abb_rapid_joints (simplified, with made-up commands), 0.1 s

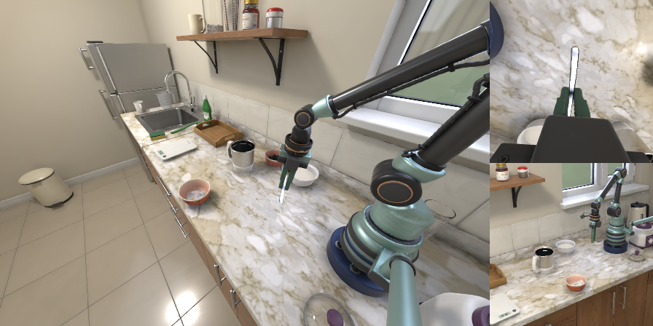R joints -13 -18 144 48 -109, 258 58 157, 9 2 -100, 85 53 9, 8. Camera 47 403 523, 62 -52 -58, -65 -76 0
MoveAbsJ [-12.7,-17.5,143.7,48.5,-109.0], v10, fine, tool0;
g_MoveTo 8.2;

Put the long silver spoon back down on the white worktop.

MoveAbsJ [-14.7,-6.8,144.4,43.6,-119.5], v500, fine, tool0;
g_MoveTo 0.0;
